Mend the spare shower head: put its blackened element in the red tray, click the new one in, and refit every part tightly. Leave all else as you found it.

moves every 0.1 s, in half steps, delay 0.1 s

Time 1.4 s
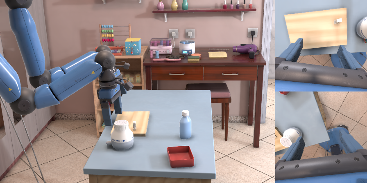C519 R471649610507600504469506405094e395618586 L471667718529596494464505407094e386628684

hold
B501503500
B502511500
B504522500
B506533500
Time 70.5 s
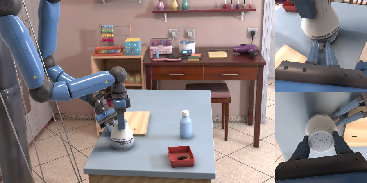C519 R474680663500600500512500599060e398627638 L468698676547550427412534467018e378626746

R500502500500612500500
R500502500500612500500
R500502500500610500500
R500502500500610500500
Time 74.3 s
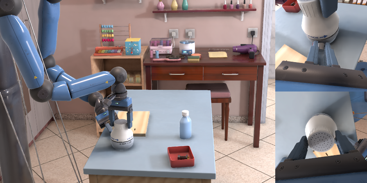C519 R474681663500600500402500517073e398627638 L468698676547550427412534467018e378626746

R500500500498398501500
R500500500500436500500
R500500500500478500500
hold
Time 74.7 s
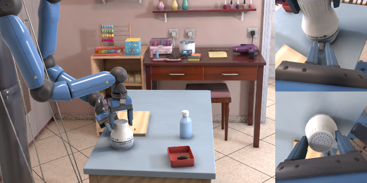C519 R474681663500600499408500460073e398627638 L468698676547550427412534467018e378626746

R500498500500500500475
hold
hold
hold
hold
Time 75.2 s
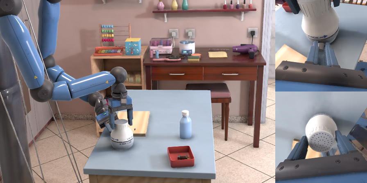C519 R474681663500600499409500459069e398626638 L468698676547550427412534467018e378626746

hold
R500500500500508500500
R500500500500546500500
R500500500500588500500
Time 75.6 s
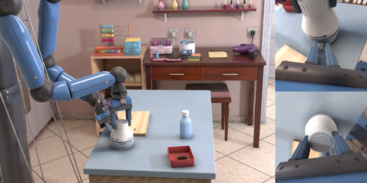C519 R474681663500600499406500466060e398626638 L468698676547550427412534467018e378626746

R500500500502606499500
R500500500502610499500
R500500500499610498500
R500500500499610498500
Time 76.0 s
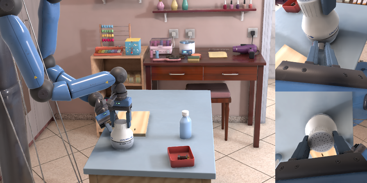C519 R474681663500600500410500543060e399626638 L468698676547550427412535467018e378626746

R500500500500610497500
R500502500500610497500
R500502500499608498500
R500502500499610498500
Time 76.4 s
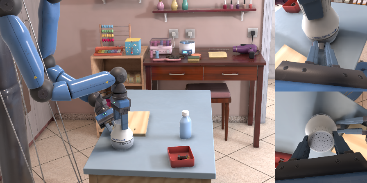C519 R474681663500600500471500596060e399626638 L468698676547550427412535467018e378626746

R500502500499610498500
R500502500499610498500
R500502500499610498500
R500502500499610498500
